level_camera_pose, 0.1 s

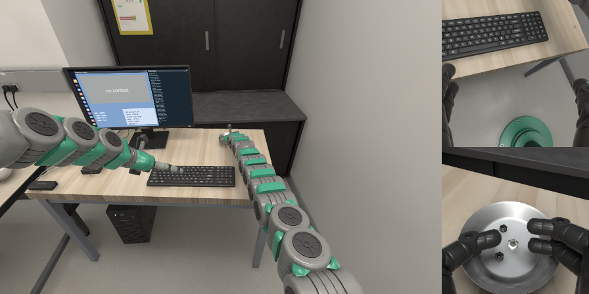R 48 709 1057, -14 47 87, 96 -16 24, 26, tips 0 -23 130, 12 19 131, -12 20 131. L -203 479 509, 39 77 51, 91 -22 -36, 126, tips 0 75 145, 12 -74 147, -12 -74 147. Camera 743, 0 60 80, 100 0 0
R512677514486547587596484524026t500500500i500500500m500500500 L449620377539577551591478464126t500500500i500500500m500500500

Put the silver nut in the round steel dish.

R512672513486547587596484524048t500490500i500513500m500511500
